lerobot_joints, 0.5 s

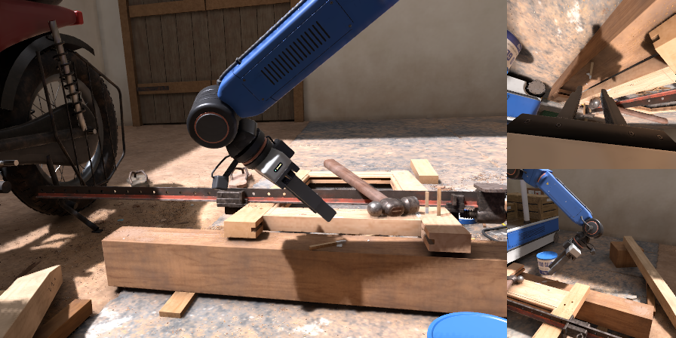R joints -84 81 45 -25 92 -29, 466 754 197, 36 -61 -71, 86 52 -1, 45. Camera -314 679 462, 94 25 -23, 24 -97 -6
{"j1.pos": -84.4, "j2.pos": 81.0, "j3.pos": 44.9, "j4.pos": -24.7, "j5.pos": 92.4, "j6.pos": -29.1, "grip.pos": 35}

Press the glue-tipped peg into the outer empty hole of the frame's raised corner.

{"j1.pos": -84.4, "j2.pos": 81.8, "j3.pos": 44.1, "j4.pos": -25.0, "j5.pos": 92.6, "j6.pos": -28.9, "grip.pos": 35}
